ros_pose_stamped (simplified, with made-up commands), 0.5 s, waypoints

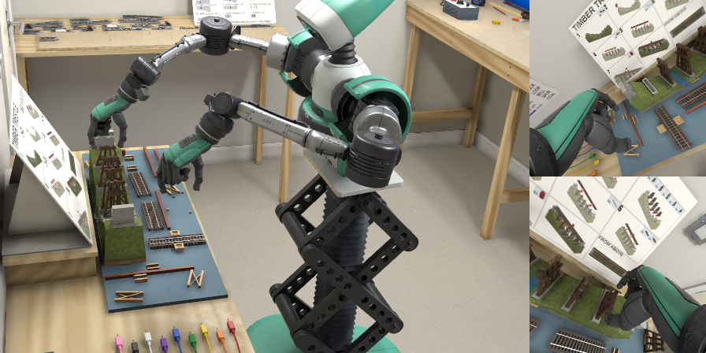R 630 -135 153, 1 0 -100, 100 -2 1, 34, tips 15 13 124, 15 81 125, 6 44 74, -10 40 65, -22 40 58. L 505 240 209, -1 -1 -100, -100 0 1, 39, tips 15 -10 125, 15 -83 125, 6 -44 74, -10 -40 66, -21 -39 60. Base. Camera 777 1657 981, -28 -84 -46, -96 29 6
right_pose: {position: {x: 0.6301, y: -0.1347, z: 0.1534}, orientation: {x: 0.715, y: 0.699, z: 0.006, w: 0.002}}
right_gripper: {position: 0.0344}
right_thumb: {thumb_x: 0.0152, thumb_y: 0.0126, thumb_z: 0.1243}
right_index: {index_x: 0.0148, index_y: 0.0805, index_z: 0.1252}
right_middle: {middle_x: 0.0063, middle_y: 0.0435, middle_z: 0.0736}
right_ring: {ring_x: -0.0098, ring_y: 0.0400, ring_z: 0.0649}
right_little: {little_x: -0.0220, little_y: 0.0395, little_z: 0.0578}
left_pose: {position: {x: 0.5051, y: 0.2401, z: 0.2088}, orientation: {x: 0.709, y: -0.705, z: 0.001, w: 0.005}}
left_gripper: {position: 0.0388}
left_thumb: {thumb_x: 0.0149, thumb_y: -0.0097, thumb_z: 0.1246}
left_index: {index_x: 0.0155, index_y: -0.0833, index_z: 0.1254}
left_middle: {middle_x: 0.0063, middle_y: -0.0437, middle_z: 0.0742}
left_ring: {ring_x: -0.0097, ring_y: -0.0402, ring_z: 0.0657}
left_little: {little_x: -0.0211, little_y: -0.0388, little_z: 0.0598}
base: {forward: 0.0000, left: 0.0000, turn_left: 0.000}

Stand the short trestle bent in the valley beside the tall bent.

right_pose: {position: {x: 0.6270, y: -0.2042, z: 0.1869}, orientation: {x: 0.715, y: 0.699, z: 0.003, w: -0.001}}
right_gripper: {position: 0.0409}
right_thumb: {thumb_x: 0.0152, thumb_y: 0.0086, thumb_z: 0.1243}
right_index: {index_x: 0.0148, index_y: 0.0855, index_z: 0.1252}
right_middle: {middle_x: 0.0063, middle_y: 0.0436, middle_z: 0.0738}
right_ring: {ring_x: -0.0099, ring_y: 0.0399, ring_z: 0.0650}
right_little: {little_x: -0.0208, little_y: 0.0386, little_z: 0.0600}
left_pose: {position: {x: 0.5051, y: 0.3209, z: 0.2100}, orientation: {x: 0.709, y: -0.706, z: -0.002, w: 0.002}}
left_gripper: {position: 0.0390}
left_thumb: {thumb_x: 0.0148, thumb_y: -0.0098, thumb_z: 0.1246}
left_index: {index_x: 0.0155, index_y: -0.0832, index_z: 0.1254}
left_middle: {middle_x: 0.0063, middle_y: -0.0437, middle_z: 0.0743}
left_ring: {ring_x: -0.0097, ring_y: -0.0402, ring_z: 0.0652}
left_little: {little_x: -0.0208, little_y: -0.0387, little_z: 0.0598}
base: {forward: 0.0000, left: -0.0001, turn_left: 0.000}
